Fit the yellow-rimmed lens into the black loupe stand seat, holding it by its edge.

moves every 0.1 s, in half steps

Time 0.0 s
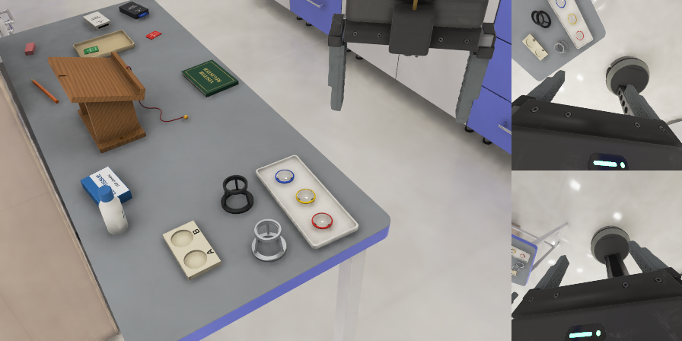C543 R639560365500600500597500475110e683479315 L532579356500600500597500475110e497492308

L500500500500500500460
L497504506500500500460
L489510515500500500460
L480520529
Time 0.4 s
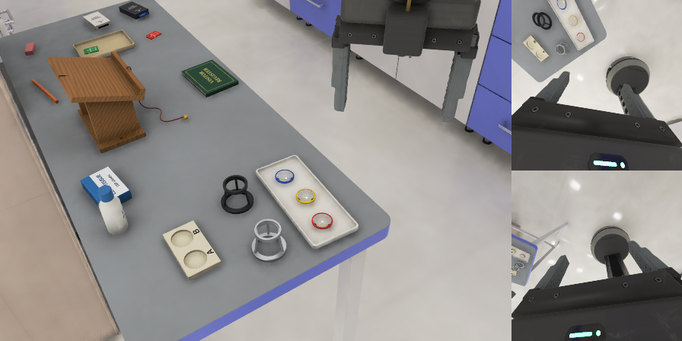C543 R639560365500600500597500475110e682479315 L530580358500600500597500475088e497492309

L471532543500500500460
L464546555500500500460
L458558563500500500471
L456570567
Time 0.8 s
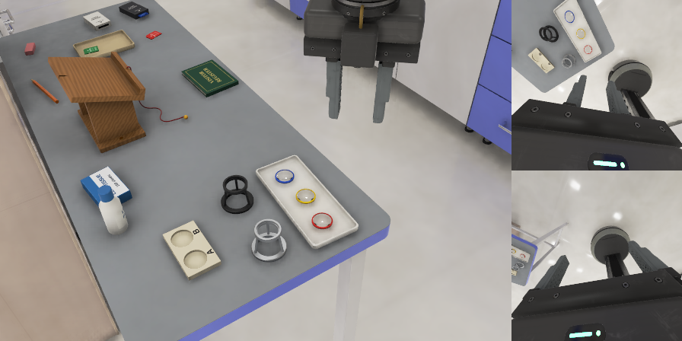C543 R639560365500600500597500475110e682479315 L523588368501600499597499475037e498497316

L456580565
L458588560
L464594555
L470598547
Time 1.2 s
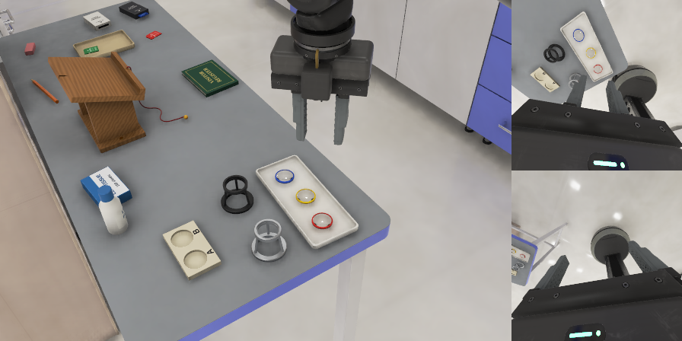C543 R639560365500600500597500475110e682479315 L514609381500600499597499475037e501505328

L476598536
L485590525
L491578517
L498558510
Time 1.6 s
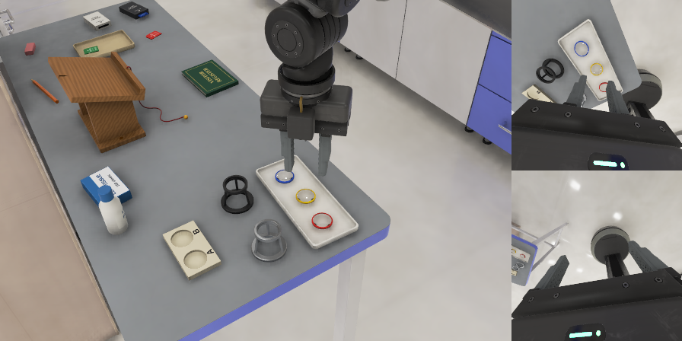C543 R639561365500600500597500475110e682479315 L511626386500600499597500475037e504516337

L500542503503500500500
L501526501
L500514500
L500506500
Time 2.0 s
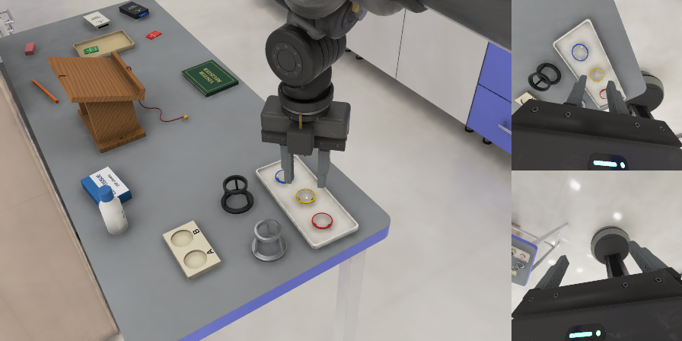C543 R639560365500600500597500475110e682479315 L511631386500600500597500475037e504520339

hold
hold
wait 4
L501508501
L501520501
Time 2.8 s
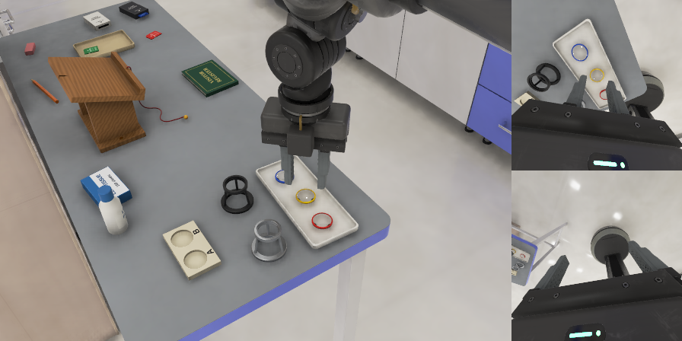C543 R639561365500600500597500475110e682479315 L511632386500600500597500475037e504520340

L501528501
L501528501
L501522501
L501516499
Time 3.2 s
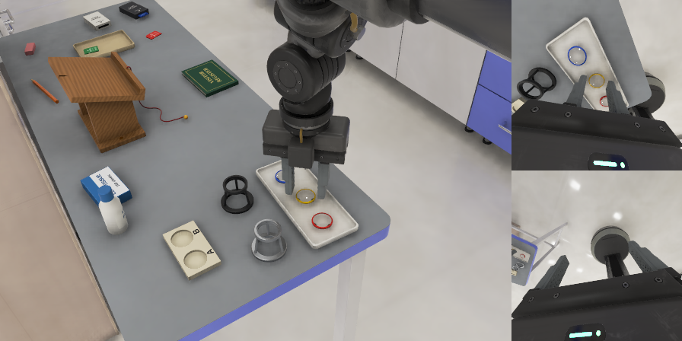C543 R639561365500600500597500475110e682479315 L511638387500600500597500475037e506523342

L501510499
L499506499
L500502500
hold
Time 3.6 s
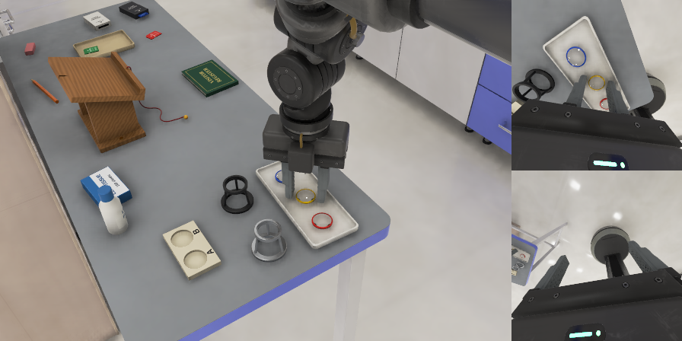C543 R639561365500600500597500475110e682479315 L511639386500600500597500475037e506525342

hold
hold
L500500500500500500489
hold
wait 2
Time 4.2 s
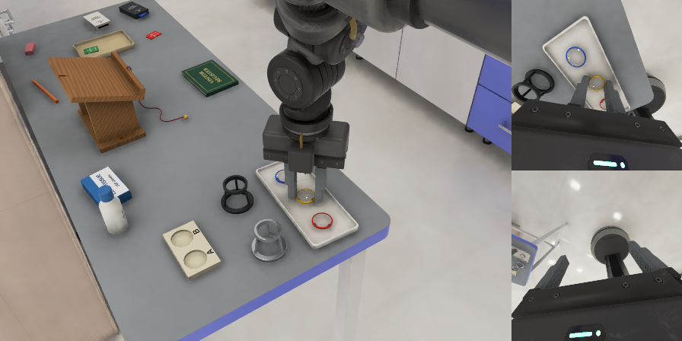C543 R639561365500600500597500475110e682479315 L511639386500600500597500475029e506525342

L500494500
L500488500
L501478499
L499466499
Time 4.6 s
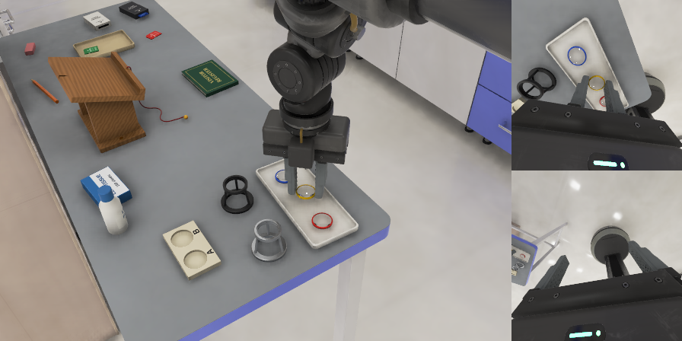C543 R639561365500600500597500475110e682479315 L511637386500600500597500475029e505523341

L490454498
L476444500
L455450501
L431468501
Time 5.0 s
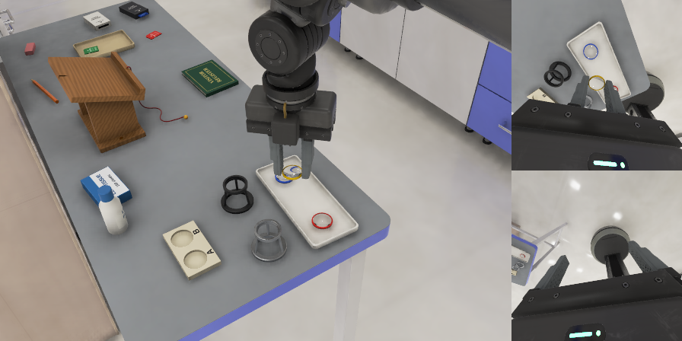C543 R639560365500600500597500475110e682479315 L504626386500600500597500475029e503518337

L419488501
L422502501
L436508501
L449510501
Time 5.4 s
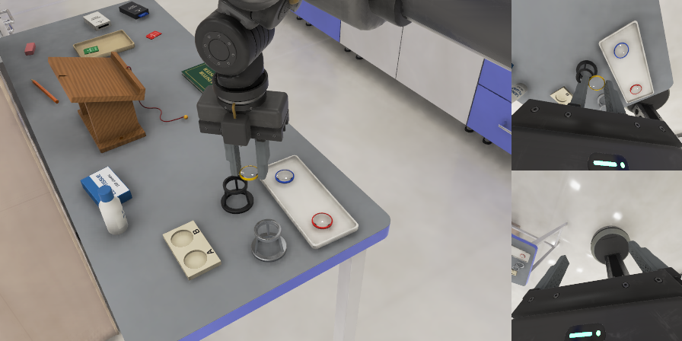C543 R639561365500600500597500475110e682479315 L489627387501600500597499475029e500520335

L465510500
L479510500
L489508499
L494506500
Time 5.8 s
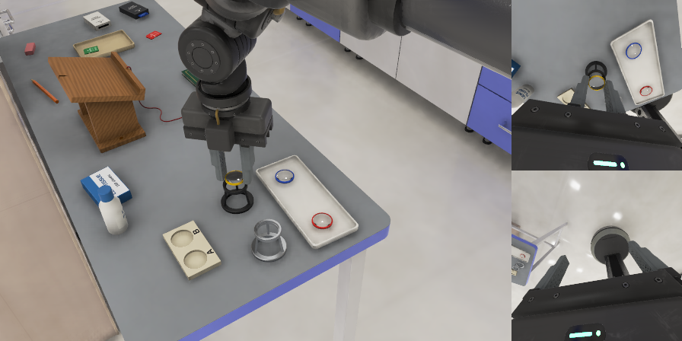C543 R639561365500600500597500475110e682479315 L485629386500600500597500475029e500522336

L499504501
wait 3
L501500499
hold
hold
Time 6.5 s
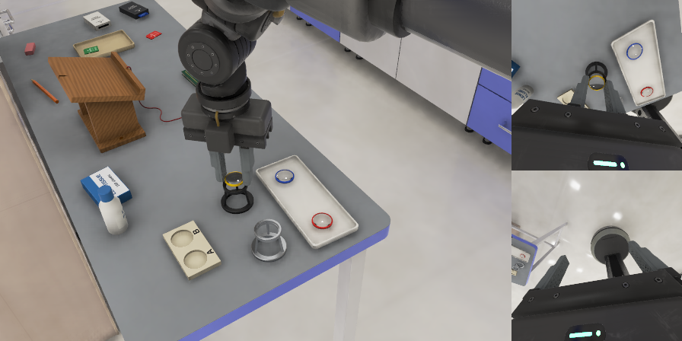C543 R639561365500600500597500475110e682479315 L485629387500600500597500475029e500523336

hold
L500502500
L500506500
L500508500
L501506499
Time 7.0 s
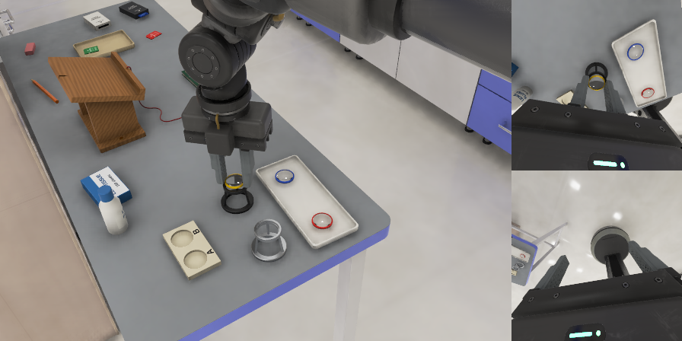C543 R639561365500600500597500475110e682479315 L485630387500600500597500475029e500523336

L500504500
L500504500
hold
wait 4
L501496499
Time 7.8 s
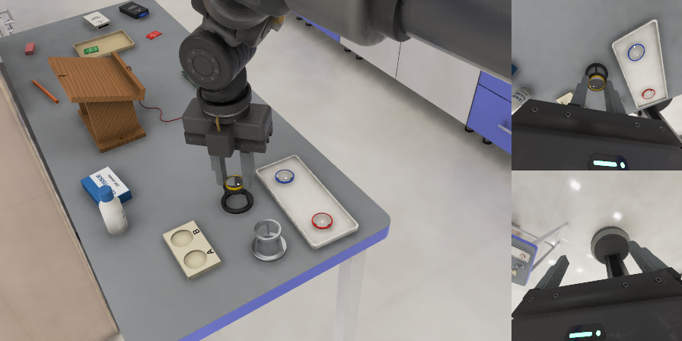C543 R639561365500600500597500475110e682479315 L485631387500600500597500475029e501524336

hold
L500496500
L499498499
L500500500
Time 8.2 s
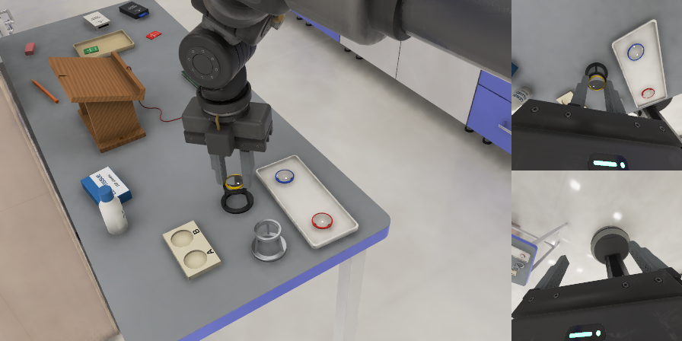C543 R639561365500600500597500475110e682479315 L485631387500600500597500475029e500524336

L501504499
hold
hold
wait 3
L500496500
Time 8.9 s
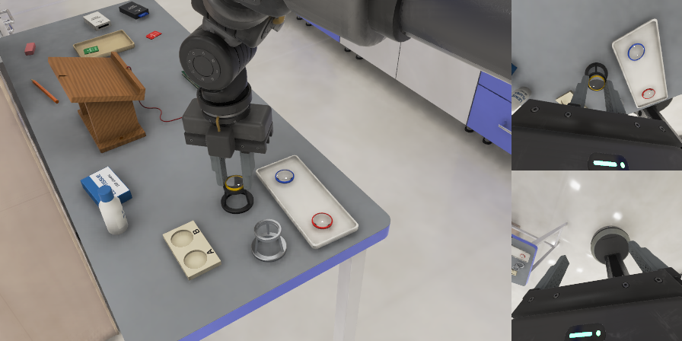C543 R639561365500600500597500475110e682479315 L485631387500600500597500475029e500524336

hold
L500496500
hold
L500500500
L500502500
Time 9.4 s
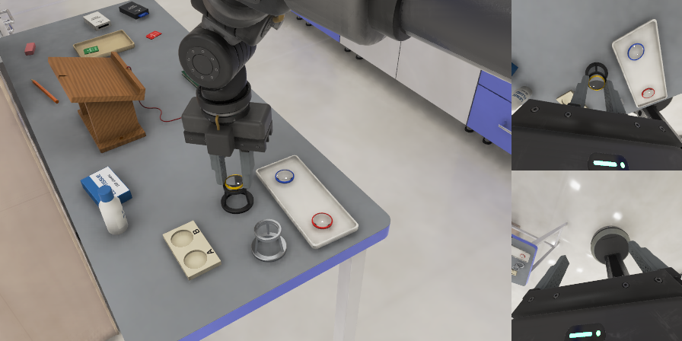C543 R639561365500600500597500475110e682479315 L485631387500600500597500475029e500524336

L500502500
hold
hold
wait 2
L500500500500500500510
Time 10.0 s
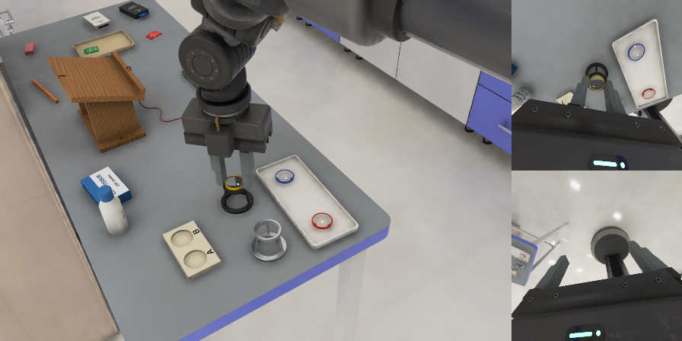C543 R639561365500600500597500475110e682479315 L485631387500600500597500475029e500524336

L500500500500500500505
hold
hold
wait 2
L501496499500500500526
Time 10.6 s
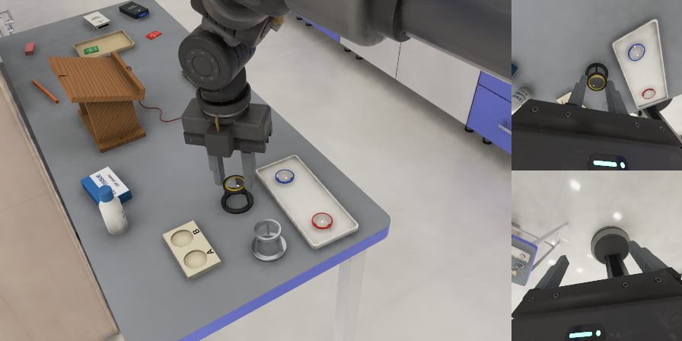C543 R639561365500600500597500475110e682479315 L485631387500600500597500475034e501524336

L501490499
L500478500
L500462500
L501444499
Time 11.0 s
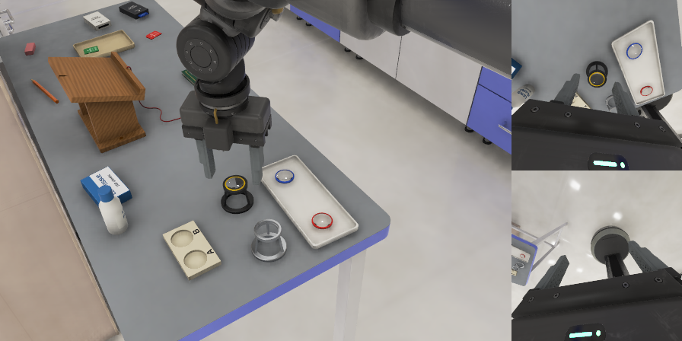C543 R639561365500600500597500475110e682479315 L485627387500600500597500475060e500521335

L501428499
L500428500
L500438500
L501458499
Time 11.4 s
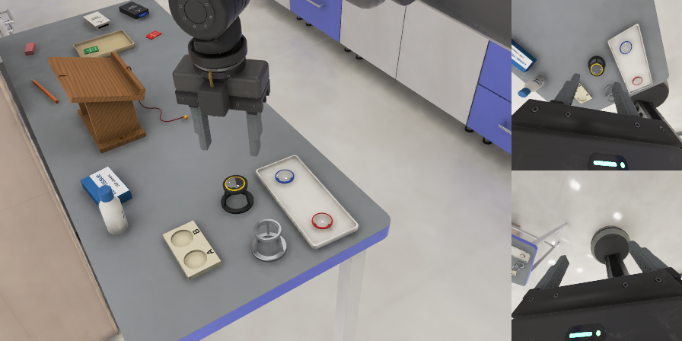C543 R639560365500600500597500475110e682479315 L485613387500600500597500475060e500514332

L500474500
L500488500
hold
hold
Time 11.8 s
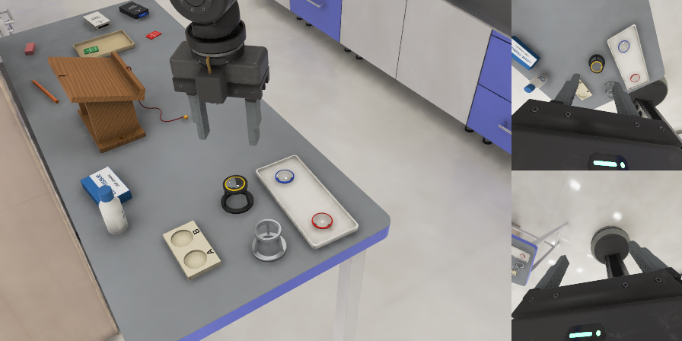C543 R639561365500600500597500475110e682479315 L485610387500600500597500475060e500512331

hold
hold
hold
hold
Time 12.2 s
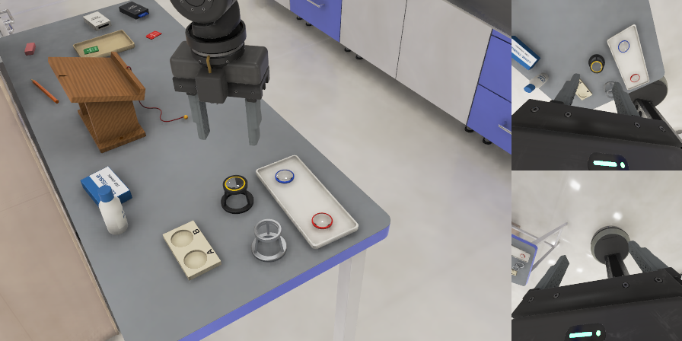C543 R639561365500600500597500475110e682479315 L485610387500600500597500475060e500512331

hold
hold
hold
hold
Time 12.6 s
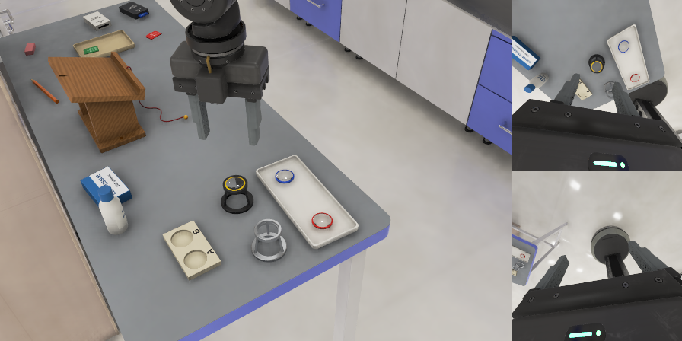C543 R639561365500600500597500475110e682479315 L485610387500600500597500475060e500512331

done
